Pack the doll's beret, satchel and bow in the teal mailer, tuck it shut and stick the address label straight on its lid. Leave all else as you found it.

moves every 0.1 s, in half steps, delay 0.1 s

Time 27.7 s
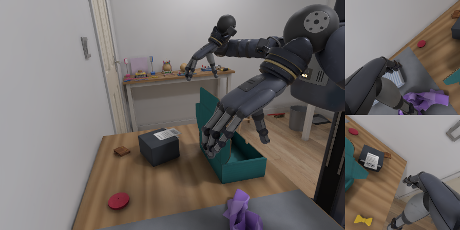C522 R528540460500600500401500487096t515488623i521606624m504606625r487607622l472604602e566518539 L527549336500600500599500513096t515512623i521394624m504394625r487393622l472396602e606547302

hold
B505500503
B518500511
B533501521
B542501527
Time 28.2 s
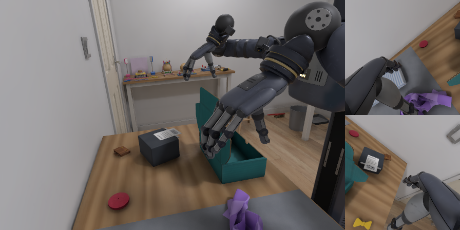C522 R524540457499600500401499485096t515488623i521606624m504606625r487607622l472604602e561518537 L525548333499600500599501515096t515512623i521394624m504394625r487393622l472396602e604547301

L492508494 B540501524
R499500497 B529500517
L509492504 B513500508
hold
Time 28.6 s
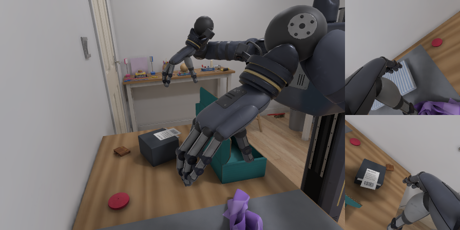C522 R504541445501600500402501479096t515488623i521606624m504606625r487607622l472604602e538518528 L514550321501600500598499521096t515512623i521394624m504394625r487393622l472396602e598547296

R515494506 L513492506
hold
hold
hold
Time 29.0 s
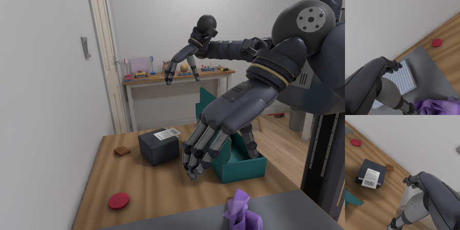C522 R507540446500600500402500479096t515488623i521606624m504606625r487607622l472604602e537518527 L516549322500600500598500521096t515512623i521394624m504394625r487393622l472396602e597547296

hold
hold
hold
hold
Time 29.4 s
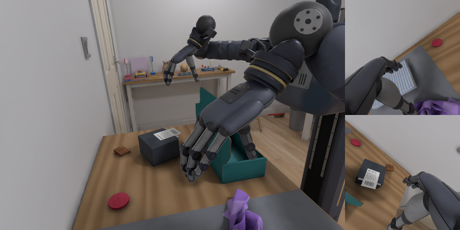C522 R506540446500600500402500479096t515488623i521606624m504606625r487607622l472604602e537518527 L516549322500600500598500521096t515512623i521394624m504394625r487393622l472396602e597547296

hold
Lr500502500
Li501500500m501500500r500520501l501508504
Li502500500r501551487l503537506
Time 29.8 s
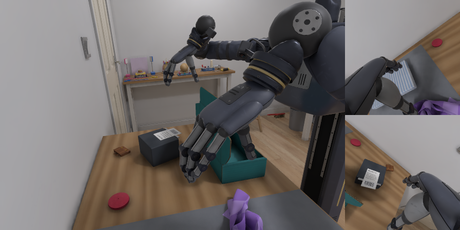C522 R506540445500600500402500479096t515488623i521606624m504606625r487607622l472604602e537518527 L516549322500600500598500521096t515512623i521394624m504394625r488395622l472396602e597547296

Li502500500m502500500r502561457l507561486
Lr502540448l506552460
Lr502514464l504525456
Ll500503475
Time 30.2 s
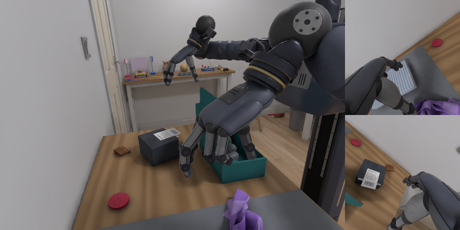C522 R506540445500600500402500479096t515488623i521606624m504606625r487607622l472604602e537518527 L516549322500600500598500521096t515512623i523394624m506394625r490460575l479461578e597547296

Lr500500498l500500492
Lr500499496l500500495
Rr500499500 Ll500500496
Ri501500500m501500500r500480501l501492504 Lr500500498l501500498
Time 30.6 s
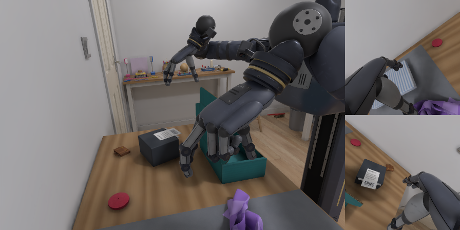C522 R506540445500600500402500479096t515488623i521606624m504606625r487607622l472604602e537518527 L516549322500600500598500521096t515512623i523394624m506394625r490460567l478462561e597547296

Ri502500500m502500500r501448487l503463506 Ll501499499
Ri502500500r502438457l507439486
Rr502460448l506448460
Rr502488462l504475456
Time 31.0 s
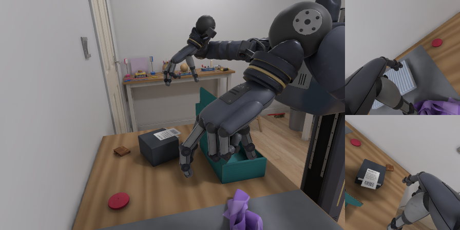C522 R506540445500600500402500479096t515488623i523605624m506606625r489544593l477550599e537518527 L516549322500600500598500521096t515512623i523394624m506394625r490460566l479461559e597547296

Rr501499488l500497472
Rr500500498l500500492
R495504498500502500500t500504501i500493501m500496500r500500497l500501496
R468520488500510500500t500512501i500492501m500488500
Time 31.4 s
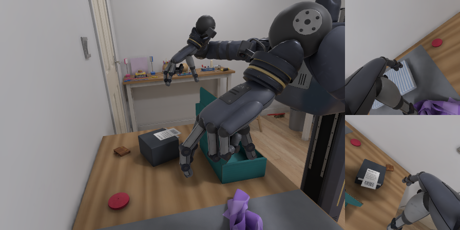C522 R506540445500600500402500479096t515488623i523605624m506606625r490540569l479538562e537518527 L516549322500600500598500521096t515512623i523394624m506394625r490460566l479461559e597547296

R437538474500520500500t500508501i501493501m500488500
R415550465500528500500t500506500i501495500m500495500
R404558460500532500500i500498500
R401560461499534502500t500510501i500496501m500496500r500500499l501500499
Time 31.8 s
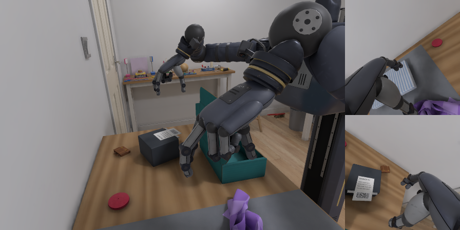C522 R491549439501600500400501495082t515498624i524595626m506595625r490540566l478539560e532522519 L516549322500600500598500521096t515512623i523394624m506394625r490460566l479461559e597547296

R401560461501534503500t500502500i500498500m500497500r499500500l501500500e467518422
R401560461501534503500t500509501i500496500m500496500r500500499l500500499e470512419
R401560461499534502500t500497499i500500499m501500500r500500501l500500501
R400558460499534502500
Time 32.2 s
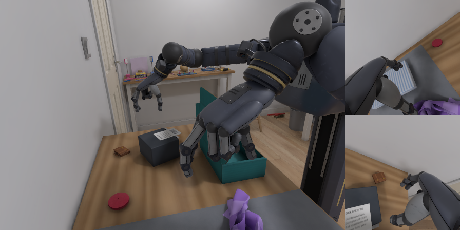C522 R469563431501600500402501521071t515505625i524591626m506592625r490540566l479539559e524526502 L516549322500600500598500521096t515512623i523394624m506394625r490460566l479461559e597547296

R401558461499534502500m500501500
R415558465499532502500t500498500
R426558469501528503500r500500499
R444558478501524503500
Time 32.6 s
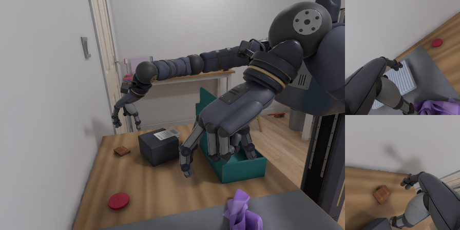C522 R449576422501600500410501544077t515501624i524593625m506592625r490540567l479539560e521530479 L516549322500600500598500521096t515512623i523394624m506394625r490460566l479461559e597547296

R466556487501522503500
R483542495500516504500
R494518499
R499502502
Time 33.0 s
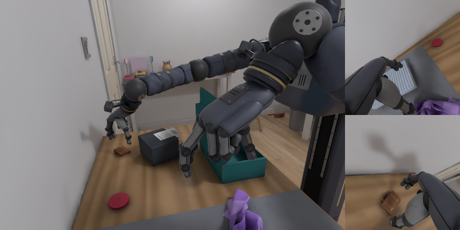C522 R443586420500600500417500556077t515501624i524593625m506592625r490540566l479539560e523534461 L516549322500600500598500521096t515512623i523394624m506394625r490460566l479461559e597547296

hold
hold
R500512500
R498530499t500501500i500498500m500499500
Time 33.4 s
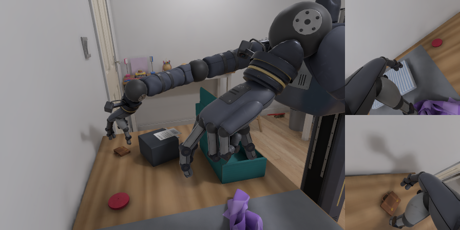C522 R443587420499600500417499556077t515501624i524593625m506592625r490540566l479539560e523534461 L516549322500600500598500521096t515512623i523394624m506394625r490460566l479461559e597547296

R498540499t500505500i500494500m500495500
R500538500i500494500
R500532500t500505500i500494500m500495500e504508491
R502530501t500505500i500494500m500495500
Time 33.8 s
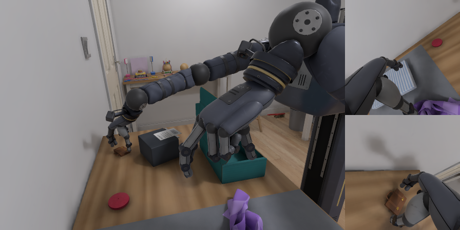C522 R442595420500600500417499556068t515505624i524587625m506588625r490540566l479539560e524538459 L516549322500600500598500521096t515512623i523394624m506394625r490460566l479461559e597547296

R502522501t500505500i500494500m500495500
Rt500505500i500495500m500495500
Rt500505500i500495500m500495500
Rt499500500i500500501m500495500
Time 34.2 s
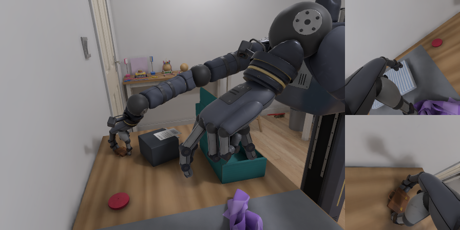C522 R443598420500600500417499556057t515509624i524581625m506582625r490540566l479539560e525539458 L516549322500600500598500521096t515512623i523394624m506394625r490460566l479461559e597547296

Rt500499500m500495500
Rm500495500
Rt500502500i500499499m501500500l500500499
Rt500508500i500497499m500499499
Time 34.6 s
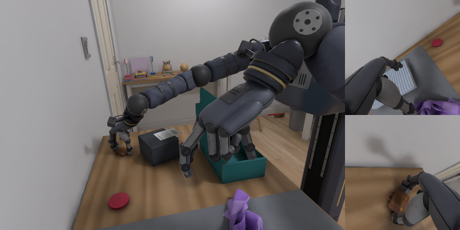C522 R443598420499600500417499556056t515508624i524581626m506577626r490540566l479539560e525539458 L516549322500600500598500521096t515512623i523394624m506394625r490460566l479461559e597547296

Rt500513499i499495499m500497499r500500497l500500497
R501480507497496497500t501513499i499495500m500495499l501500497
R503450519495490491500t501511499m500494499r500500497
R516426533492486488500t501512499i500493499m500492498r500500497l501501498
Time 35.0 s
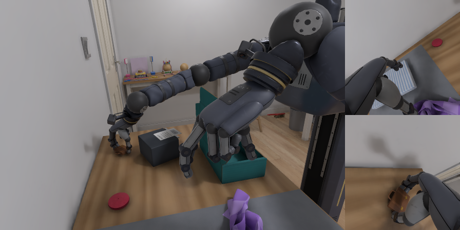C522 R443595421501600499416502554053t515512624i523580625m506578625r490540563l479539557e524538460 L516549322500600500598500521096t515512623i523394624m506394625r490460566l479461559e597547296

R536412542489482484500l501500498
R564422544493484486500r500500497l500500498e493474610
R593450537496490489500e503488606
R613474532499494493500i499494500r500501497l500500498e512504597
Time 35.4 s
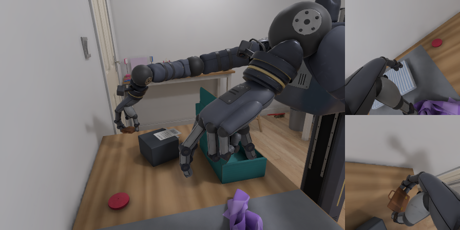C522 R454578429511599494411512544052t515511624i524579625m507577625r490540560l479540555e521533481 L516549322500600500598500521096t515512623i523394624m506394625r490460566l479461559e597547296

R618486530501496494500e517510584
R619492529501498494500m499493499r500501498l500501498e519506572
R619492527501498494500
R619492527e518488558
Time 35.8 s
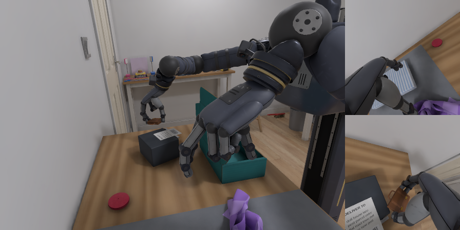C522 R479575436514599494410515541052t515511624i523580625m506577625r490541557l478540552e525534501 L516549322500600500598500521096t515512623i523394624m506394625r490460566l479461559e597547296

R619492527501498494500r499501499l500501499e516458557
R619492527e515436550
R619492527502498495500e513426539 Le503500499
R619492527502498495500t500512499r500502499e514432528
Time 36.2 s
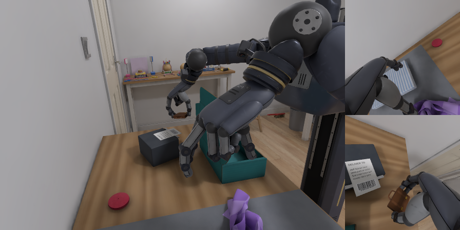C522 R506573442516599495410517540052t515511624i523580625m506577625r490542556l478542551e529526513 L516549322500600500598500521096t515512623i523394624m506394625r490460566l479461559e597547296

R619492522501496494500e512440516
R613496497500486496500e499448493
R603502460496470498500e481470454
R578508423496458500500e466492419
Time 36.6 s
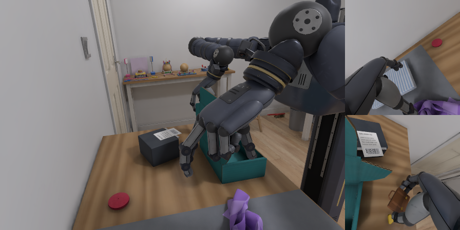C522 R531571443518598496407518532052t515511624i523580625m506577625r490543556l478542551e531513517 L516549322500600500598500521096t515512623i523394624m506394625r490460566l479461559e597547296

R551512396495448502500e462500402
R532514383491444505500e469506401
R529514381491444505500e475508408
R529514381491442505500
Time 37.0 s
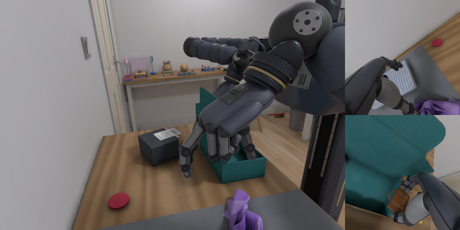C522 R542574420516599498402516492052t515511624i523580625m506577625r490543556l478542551e523512497 L516549322500600500598500521096t515512623i523394624m506394625r490460566l479461559e597547296

R527514381490442507500e488528418
R518512390491440509500
R507510405492438512500
R495508432496440514500
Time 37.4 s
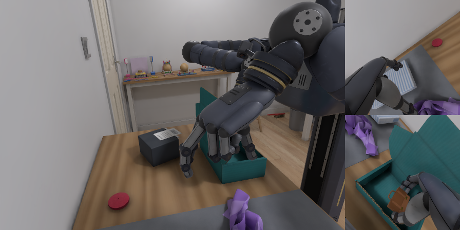C522 R547577396510599499414509449052t515511624i523579625m506577625r490543556l478542551e521516479 L516549322500600500598500521096t515512623i523394624m506394625r490460566l479461559e597547296

R484506462499448517500
R483502484498464514500
R489502495
Re499494506
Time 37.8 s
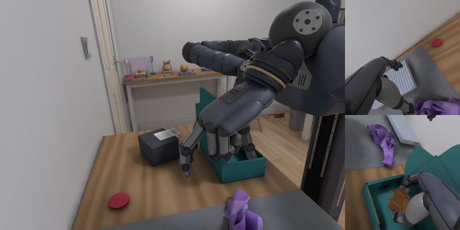C522 R544578388500600500435500424052t515511624i523579625m506577625r490543556l478542551e521516477 L516549322500600500598500521096t515512623i523394624m506394625r490460566l479461559e597547296

hold
hold
R500502500
R500520500
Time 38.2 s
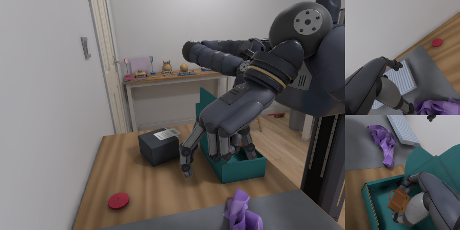C522 R544578388500600500435500424052t515511624i523579625m506577625r490543556l478542551e521516477 L516549322500600500598500521096t515512623i523394624m506394625r490460566l479461559e597548296

R499542497
R498556499
R500558500
R502552501e500530496
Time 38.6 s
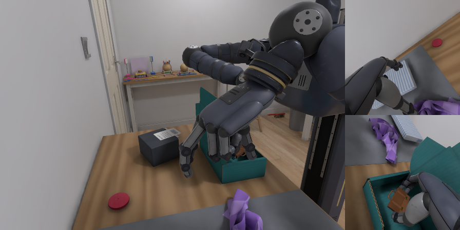C522 R543588388500600500435500424052t515511624i523579625m506577625r490543556l478542551e520521476 L516549322500600500598500521096t515512623i523394624m506394625r490460566l479461559e597548296

R502544501
R500532500
R500522500t500509499i500495499m500495499
R500512500t500503500i500498500m500498500
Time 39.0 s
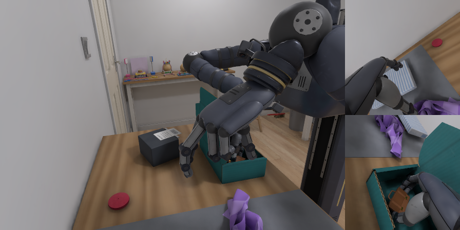C522 R544596388500600500435500424052t515511624i523579625m506577625r490543556l478542551e521528475 L516549322500600500598500521096t515512623i523394624m506394625r490460566l479461559e596548296

R500506500t500499500i500501500m500501500
Rt500498500i500503500m500502500
Rt500498500i500504500m500504500
Rt500497500i500505500m500505500
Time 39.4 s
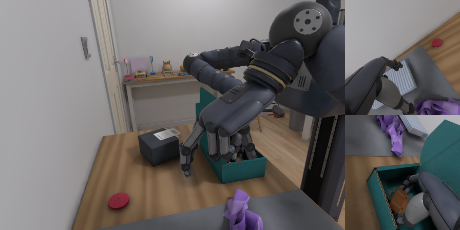C522 R544597388500600500435500424056t514509624i524581625m506578625r490543556l478542551e521529475 L516549322500600500598500521096t515512623i523394624m506394625r490460566l479461559e596548296

Rt500496500i500506500m500509500r500498504l501498502
Rt501499500i500506500m500509500r500499504l501497503
R500496500m501508500r500498507l500498505 L495502502500502500500t500496501i500507501m500504500
R500472500500496500500i500501500r500500504 L469516517500508500500t500488501i500515501m500512500
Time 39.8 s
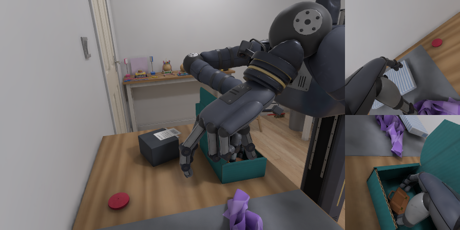C522 R544598388500600500435500424067t515506624i524588625m506587625r490542559l479539554e521529475 L516549322500600500598500521096t515512623i523395624m506394625r490460566l479461559e596548296

R499442502500492500500i500499500m501500500r500500503l501500503 L440530532500516500500m500512500
R498416514500486500500m500497500r500500502l501500502e500432530 L421540546500522500500t500492500i501504500m500511500e472512518
R499406532501480498500t500495500i500504500m500502500r500500502e502422554 L411546552500524500500t500495500i501502500m500505500e441514544
R498424563501472498500t500492500i500507500m500506500r500500502l500500502e512438597 L407546553500524500500t500495501i500503500m500502500r500500499
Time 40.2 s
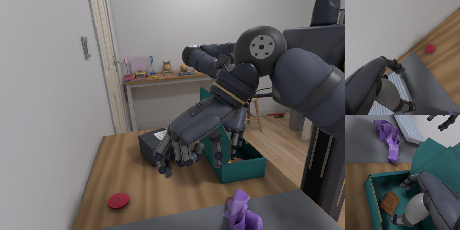C522 R543583390500600500442500419067t515506624i524588625m507588625r490541564l479539558e520520479 L502556329500600500600500508077t515500624i524408625m506408625r490460566l479461559e589549300

R499452591500464500500e525460627 L406550555500524500500t500488501i499507500m500504500r500500497l500500498
R496476608500460500500r500499501e540476647 L404548554499524502500t500499500i500499500m500501500r500499500l500501500
R497494615501458498500r500499501e557486652 L407548553499526502500i500498500r500500501l500500501
R497502615501460498500 L407548551499526502500
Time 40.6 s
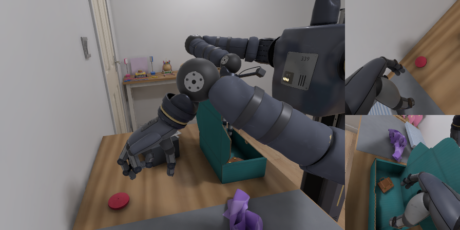C522 R543574410500600500466500406080t515499624i524594625m507594625r490541566l479539559e526510505 L481567341501600500599499489067t515493625i523411626m506411625r490460565l479461559e574552313

R498500613501460498500 L407548551499524502500
R497500610501460498500 L415552548501524503500
R497502610501460498500 L425554541501524503500
R497506610501460498500 L447556527498520504500
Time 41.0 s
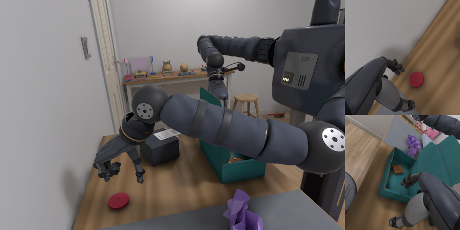C522 R542574435500600500496500400081t515499624i524594625m507595625r490540566l479539559e544511535 L461579352502600500595499470071t515496624i523410625m506410625r490460566l479461560e560550328

R497508606501458498500 L471554516498514504500
R498518582500460500500 L489534506501508503500
R501528553503466499500 L498512499
R499522526503478499500
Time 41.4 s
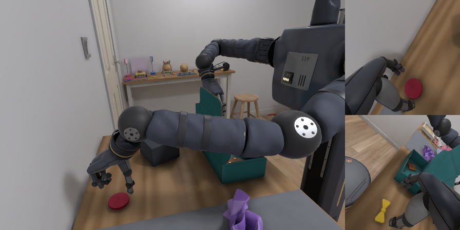C522 R542577455499600499525499403081t515499624i524594625m507595625r490540566l479539559e563518550 L455587356500600500592500461071t515496624i523410625m506410625r490460566l479461560e555548338

R499508508
hold
L500498500
hold
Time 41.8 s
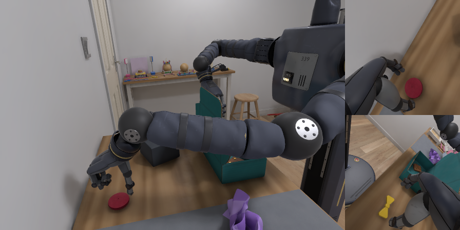C522 R541579457500600499531499405081t515499624i524594625m507595625r490540566l479539559e563519550 L455588355500600500592500461071t515496624i523410625m506410625r490460566l479461560e555549338

L500502500
L500518500
L500534500t500497500i500503500m500503500
L500538500t500495500i500505500m500505500
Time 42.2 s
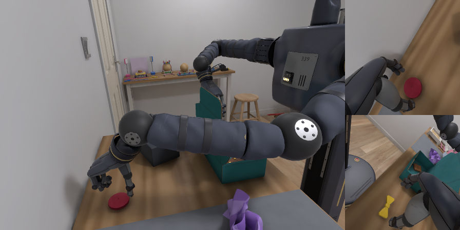C522 R541579457500600499531500405081t515499624i524594625m507595625r490540566l479539559e563519550 L455590355500600500592500461071t515496624i523410625m506410625r490460566l479461560e555549338

L500536500m500505500
L500532500t500496500i500505500m500505500
L500528500t500496500i500505500m500505500
L500516500t500496500i500505500m500505500
